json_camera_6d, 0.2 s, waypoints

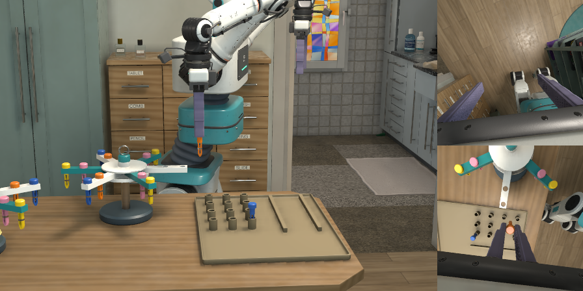R -50 -37 1718, 1 97 25, -5 -25 97, 19. L 289 -272 2325, 0 97 25, -20 25 -95, 128. Base. Camera 620, 0 -97 -25
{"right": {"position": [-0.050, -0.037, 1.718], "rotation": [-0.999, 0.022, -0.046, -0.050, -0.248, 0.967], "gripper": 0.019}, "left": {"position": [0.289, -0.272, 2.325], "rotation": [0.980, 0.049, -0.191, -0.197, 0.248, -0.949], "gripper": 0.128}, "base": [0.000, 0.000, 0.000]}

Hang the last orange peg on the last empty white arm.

{"right": {"position": [-0.101, -0.040, 1.697], "rotation": [-0.999, 0.014, -0.043, -0.045, -0.248, 0.968], "gripper": 0.000}, "left": {"position": [0.289, -0.272, 2.325], "rotation": [0.980, 0.048, -0.191, -0.197, 0.249, -0.948], "gripper": 0.128}, "base": [0.000, 0.000, 0.000]}
